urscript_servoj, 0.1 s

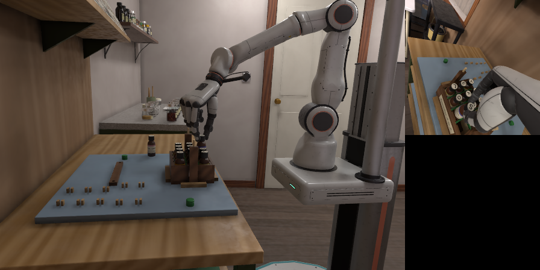R joints 13 -11 129 27 52 -90, 496 21 154, 0 0 -100, 79 61 0, 8, tips 22 44 176, 23 83 178, 9 64 90, -14 60 80, -31 60 72. Torso joints 484. Base. Camera 626 1004 365, -13 -97 -21, -99 13 2
servoj([0.2217, -0.1989, 2.2471, 0.4759, 0.9089, -1.5630])
rq_move(240)
set_thumb([0.022, 0.044, 0.176])
set_index([0.023, 0.083, 0.178])
set_middle([0.009, 0.064, 0.090])
set_ring([-0.014, 0.060, 0.080])
set_little([-0.031, 0.060, 0.072])
set_torso([0.484])
set_base([0.000, 0.000, 0.0000])

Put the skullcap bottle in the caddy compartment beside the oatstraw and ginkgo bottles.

servoj([0.2204, -0.1724, 2.2813, 0.5369, 0.8530, -1.6070])
rq_move(255)
set_thumb([0.023, 0.061, 0.172])
set_index([0.025, 0.066, 0.172])
set_middle([0.009, 0.063, 0.090])
set_ring([-0.015, 0.061, 0.080])
set_little([-0.031, 0.060, 0.073])
set_base([0.000, 0.000, -0.0001])
